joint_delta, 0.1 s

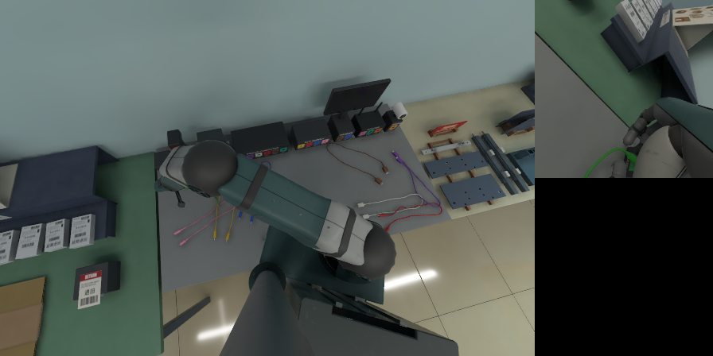R joints -81 63 84 -3 -30, 162 636 84, 30 -2 -95, -25 96 -10, 12, tips 17 28 106, 18 67 108, 6 43 74. Torso joints 778. Base. Head 15 69. Camera -6 188 903, 35 9 -93, 25 -97 0

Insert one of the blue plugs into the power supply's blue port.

R507480522550624499t500500500i499500500m500500500 B500500500 E499500
